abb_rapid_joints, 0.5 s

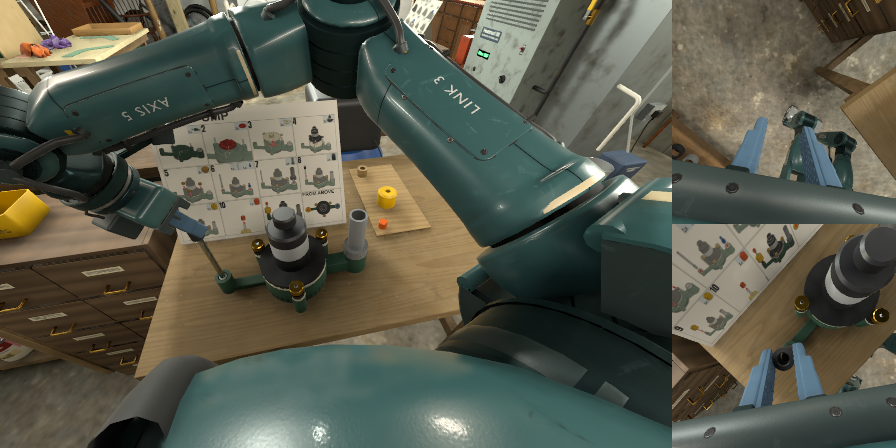R joints 110 -2 -103 85 -84 97 138, 446 21 195, 22 -33 -92, -82 -57 1, 21. L joints 126 83 -102 115 -75 110 -129, 339 391 265, 0 0 -100, 29 -96 0, 36. Torso joints 358. Base. Head -31 47. Camera 98 -41 486, 59 -35 -73, -51 -86 0
T_ROB_R: MoveAbsJ [110.3,-1.8,-103.0,85.0,-83.7,97.0,138.2], vmax, fine, tool0;
T_ROB_R: g_MoveTo 20.7;
T_ROB_L: MoveAbsJ [126.4,82.9,-101.5,115.2,-74.7,110.4,-128.7], vmax, fine, tool0;
T_ROB_L: g_MoveTo 36.1;
Set_torso [358.1];
Set_base [0.0,0.0,0.0];
Set_head [-30.9,46.8];

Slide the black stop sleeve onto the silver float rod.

T_ROB_R: MoveAbsJ [105.1,-2.7,-107.2,86.0,-87.9,92.5,141.1], vmax, fine, tool0;
T_ROB_R: g_MoveTo 0.0;
